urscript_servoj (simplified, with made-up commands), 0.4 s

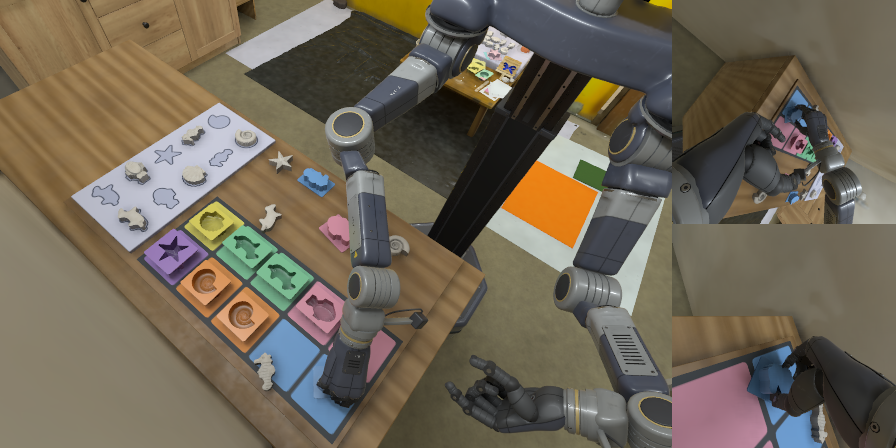R joints 2 76 -86 43 57 -47 10, 697 10 34, 14 -20 -97, 81 58 0, 21, tips 15 22 124, 15 72 125, 6 44 69, -10 40 61, -21 40 55. L joints 24 47 -6 69 65 -101 78, 590 167 188, 0 -100 0, -50 0 87, 35, tips 15 -13 124, 15 -81 126, 6 -43 74, -10 -41 66, -21 -40 59. Torso joints 591. Base. Camera 819 42 783, -45 -30 -84, -63 78 6
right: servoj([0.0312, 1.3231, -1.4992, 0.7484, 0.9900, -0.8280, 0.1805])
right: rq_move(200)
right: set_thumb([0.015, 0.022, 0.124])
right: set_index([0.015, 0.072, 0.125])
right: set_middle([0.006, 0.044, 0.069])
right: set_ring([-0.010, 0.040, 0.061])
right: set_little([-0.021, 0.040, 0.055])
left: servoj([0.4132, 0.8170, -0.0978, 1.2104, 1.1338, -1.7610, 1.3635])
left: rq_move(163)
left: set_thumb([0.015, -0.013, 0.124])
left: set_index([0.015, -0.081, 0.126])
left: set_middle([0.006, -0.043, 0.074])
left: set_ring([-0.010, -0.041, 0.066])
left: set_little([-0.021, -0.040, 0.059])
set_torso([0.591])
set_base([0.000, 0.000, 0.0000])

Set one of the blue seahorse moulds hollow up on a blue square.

right: servoj([0.0550, 1.3752, -1.4942, 0.7973, 1.0242, -0.8774, 0.1833])
right: rq_move(240)
right: set_thumb([0.016, 0.036, 0.121])
right: set_index([0.016, 0.058, 0.122])
right: set_middle([0.006, 0.044, 0.064])
right: set_ring([-0.009, 0.041, 0.057])
right: set_little([-0.021, 0.041, 0.052])
left: servoj([0.4134, 0.8148, -0.0980, 1.2108, 1.1334, -1.7600, 1.3616])
left: rq_move(162)
set_torso([0.592])
set_base([0.000, 0.000, 0.0003])
